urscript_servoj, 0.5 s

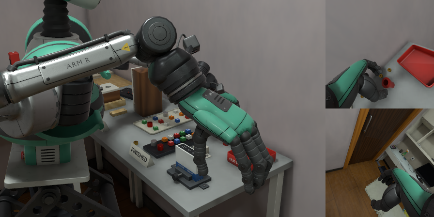R joints 84 138 -53 139 90 -75 47, 261 -479 343, 1 -1 -100, 77 -63 1, 60, tips 15 9 124, 21 84 125, 4 84 125, -12 85 122, -27 87 109. L joints 68 47 -74 100 37 -70 65, 574 181 88, 0 0 -100, -99 -14 0, 48, tips 15 -15 124, 24 -78 126, 6 -79 125, -10 -40 66, -21 -39 60. Torso joints 263. Base. Camera 50 -907 645, 24 89 -39, 96 -27 -3
servoj([1.4589, 2.4019, -0.9319, 2.4287, 1.5714, -1.3010, 0.8285]) # right
rq_move(96) # right
set_thumb([0.015, 0.009, 0.124]) # right
set_index([0.021, 0.084, 0.125]) # right
set_middle([0.004, 0.084, 0.125]) # right
set_ring([-0.012, 0.085, 0.122]) # right
set_little([-0.027, 0.087, 0.109]) # right
servoj([1.1802, 0.8190, -1.2937, 1.7381, 0.6463, -1.2170, 1.1345]) # left
rq_move(127) # left
set_thumb([0.015, -0.015, 0.124]) # left
set_index([0.024, -0.078, 0.126]) # left
set_middle([0.006, -0.079, 0.125]) # left
set_ring([-0.010, -0.040, 0.066]) # left
set_little([-0.021, -0.039, 0.060]) # left
set_torso([0.263])
set_base([0.000, 0.000, 0.0000])

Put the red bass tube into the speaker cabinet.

servoj([1.4586, 2.4024, -0.9348, 2.4298, 1.5694, -1.2991, 0.8291]) # right
rq_move(94) # right
set_index([0.021, 0.085, 0.126]) # right
set_middle([0.004, 0.085, 0.125]) # right
servoj([1.1517, 0.8015, -1.3375, 1.6957, 0.6017, -1.1573, 1.1675]) # left
rq_move(149) # left
set_thumb([0.015, -0.020, 0.124]) # left
set_index([0.024, -0.073, 0.126]) # left
set_middle([0.006, -0.074, 0.125]) # left
set_base([0.000, 0.000, -0.0001])
